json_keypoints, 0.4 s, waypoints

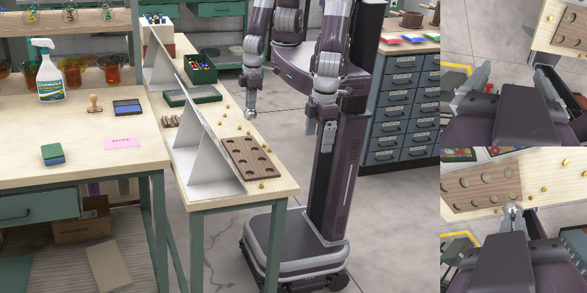R 299 84 158, -1 0 -100, 0 -100 0, 11. L 239 499 226, 0 0 -100, 0 -100 0, 94. Base. Camera 827 1525 841, -24 -84 -49, -96 26 2
{"right": {"points": [299.8, 84.5, 277.7, 298.8, 99.8, 157.7, 299.0, 69.0, 157.7]}, "left": {"points": [239.0, 499.4, 345.5, 238.8, 442.2, 225.6, 238.8, 556.2, 225.4]}, "base": [0.0, 0.0, 0.000]}

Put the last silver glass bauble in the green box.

{"right": {"points": [300.7, 85.4, 277.7, 299.7, 99.5, 157.7, 299.9, 71.3, 157.7]}, "left": {"points": [239.4, 500.7, 344.8, 239.3, 443.4, 224.9, 239.3, 557.4, 224.7]}, "base": [-1.2, -5.6, 0.000]}
